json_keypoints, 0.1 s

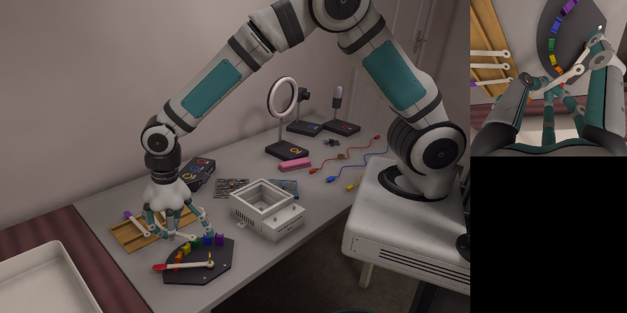R 543 269 85, 1 0 -100, -12 99 0, 8, tips 0 -12 145, 89 -29 145, 7 10 146, -7 10 146, -89 -29 145. Base. Camera 119 756 611, 41 -79 -46, -89 -46 0
{"arm": {"points": [542.1, 269.3, 204.6, 545.1, 255.6, 84.6, 541.7, 283.0, 84.6], "thumb": [0.0, -11.9, 145.4], "index": [89.2, -28.8, 144.8], "middle": [6.5, 9.7, 145.7], "ring": [-6.6, 9.7, 145.7], "little": [-89.4, -29.1, 144.7]}, "base": [0.0, 0.0, 0.000]}

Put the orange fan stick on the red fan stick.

{"arm": {"points": [510.0, 272.6, 206.1, 511.8, 262.2, 86.1, 508.0, 281.8, 86.0], "thumb": [0.0, 2.0, 136.9], "index": [88.8, -28.7, 145.0], "middle": [-0.3, -1.1, 138.6], "ring": [0.3, -1.0, 138.6], "little": [-89.8, -29.3, 144.7]}}
